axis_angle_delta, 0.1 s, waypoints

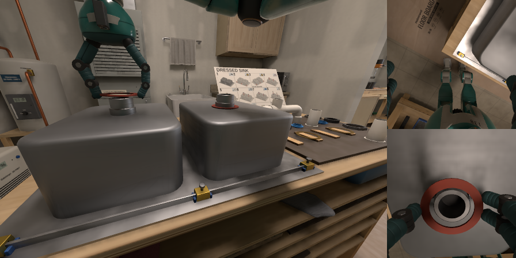R 488 -166 177, 0 1 -100, -49 -87 -1, 69, tips 0 -44 145, 12 43 146, -12 43 146. L 468 71 349, 0 0 -100, 0 -100 0, 126, tips 0 75 145, 12 -74 147, -12 -74 147. Base. Head -46 20. Camera 172 -67 196, 65 -67 -34, -72 -70 0

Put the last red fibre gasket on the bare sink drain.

right position: -0.1 0.0 -2.1; rotation: -0.95 0.19 0.25 0.4; gripper: 6.5; thumb: 0.0 0.2 0.0; index: 0.0 -0.2 0.0; middle: 0.0 -0.2 0.0
left position: 0.0 0.0 -0.1; rotation: 0.96 -0.18 -0.21 0.2
base: 0.0 0.0 0.0
head: 0.4 -0.2
